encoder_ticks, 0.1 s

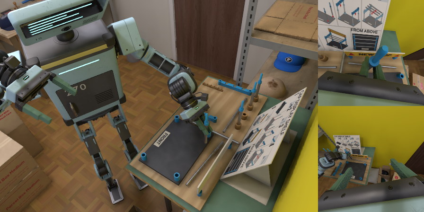R joints 105 38 -43 118 -99 87 31, 447 -100 510, 61 56 -57, 70 -71 5, 110. L joints 40 41 -18 119 -158 92 42, 533 354 179, 69 18 -70, 25 -97 -1, 13. Torso joints 495. Base. Camera 1010 -37 937, -66 27 -70, 47 88 -10
3240,2481,1559,3386,917,3039,2401,110,2508,2518,1838,3401,246,3090,2525,13,495,0,0,2048

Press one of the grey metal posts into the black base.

3243,2481,1560,3386,918,3041,2402,110,2602,2499,1714,3379,247,3098,2585,0,494,0,0,2048
